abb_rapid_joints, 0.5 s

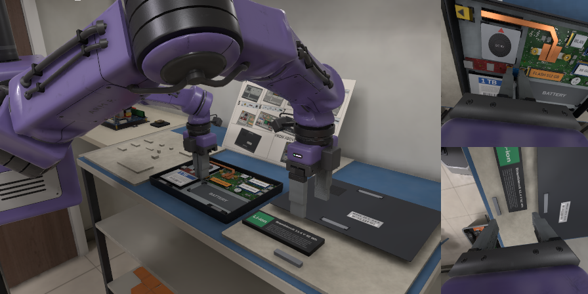R joints 137 51 30 101 93 79 -99, 507 -317 117, 1 0 -100, 96 27 1, 72. L joints 76 33 94 102 -67 -108 -62, 472 92 30, 0 0 -100, 26 -97 0, 12. Torso joints 699. Base. Camera 94 -742 445, 44 83 -35, 87 -48 -4
T_ROB_R: MoveAbsJ [137.3,51.1,30.0,100.9,93.5,78.9,-98.5], vmax, fine, tool0;
T_ROB_R: g_MoveTo 72.1;
T_ROB_L: MoveAbsJ [76.3,33.0,93.7,101.6,-67.5,-108.4,-61.9], vmax, fine, tool0;
T_ROB_L: g_MoveTo 11.7;
Set_torso [698.7];
Set_base [0.0,0.0,0.0];

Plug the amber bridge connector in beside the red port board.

T_ROB_R: MoveAbsJ [136.8,50.8,30.2,100.4,93.7,78.9,-98.7], vmax, fine, tool0;
T_ROB_L: MoveAbsJ [75.0,32.7,93.2,100.7,-69.4,-106.9,-63.1], vmax, fine, tool0;
T_ROB_L: g_MoveTo 0.0;
Set_base [0.0,0.1,0.0];
